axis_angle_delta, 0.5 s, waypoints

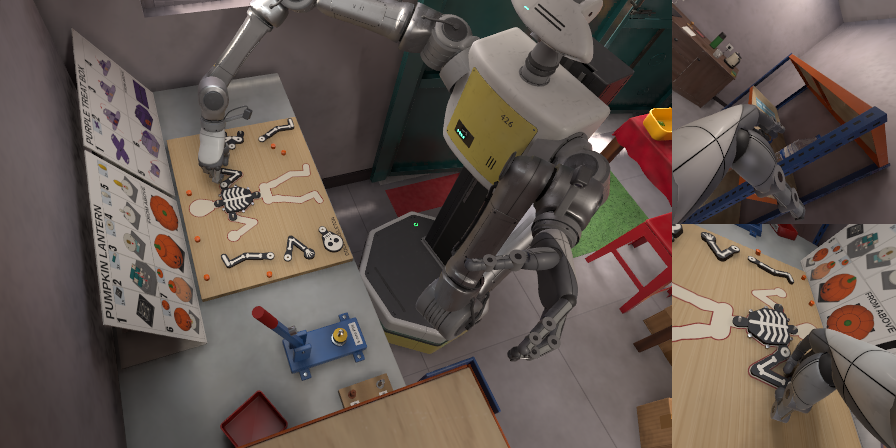R 657 -386 27, -18 -13 -97, 66 71 -22, 13, tips 16 30 122, 18 72 123, 7 47 80, -11 44 71. L 555 378 575, 99 -14 -3, -14 -99 7, 104, tips 9 10 133, 25 -112 135, 7 -113 135, -11 -113 131. Base. Camera 899 434 1108, -34 -40 -85, -85 51 11

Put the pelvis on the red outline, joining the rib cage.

right position: -0.3 -0.6 2.5; rotation: 0.69 -0.34 0.64 0.7; gripper: 1.9; thumb: -0.1 -0.5 0.0; index: -0.1 0.4 0.0; middle: 0.0 0.0 0.0; ring: 0.0 0.0 -0.1
left position: 0.0 0.0 0.0; rotation: -0.74 -0.68 -0.04 0.1
base: 0.0 0.0 0.0
